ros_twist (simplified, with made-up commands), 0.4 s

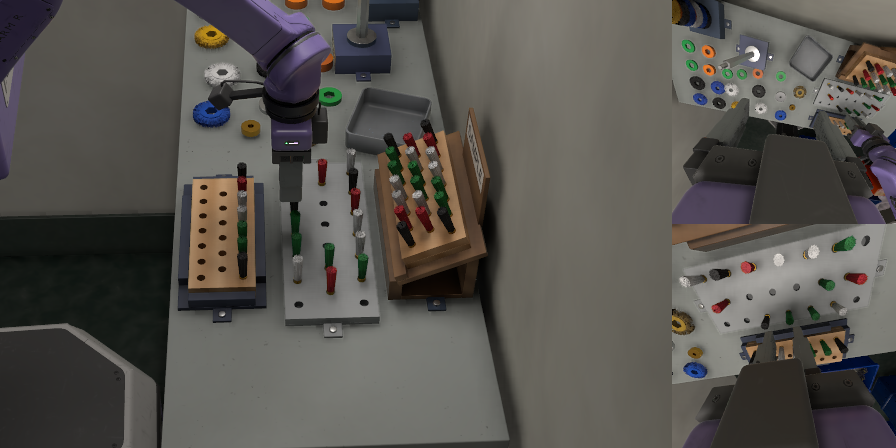R 478 -137 99, 0 -1 -100, -6 -100 1, 27. L 604 159 338, 0 0 -100, 0 -100 0, 94. Base. Camera 377 -1230 1082, 11 71 -69, 99 -12 3

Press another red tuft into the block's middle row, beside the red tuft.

right_twist: {linear: {x: 0.101, y: 0.166, z: -0.044}, angular: {x: 0.00, y: 0.00, z: 0.00}}
right_gripper: {position: 0.027}
left_twist: {linear: {x: 0.000, y: 0.000, z: 0.000}, angular: {x: 0.00, y: 0.00, z: 0.00}}
left_gripper: {position: 0.094}
cmd_vel: {linear: {x: 0.000, y: 0.000}, angular: {z: 0.000}}
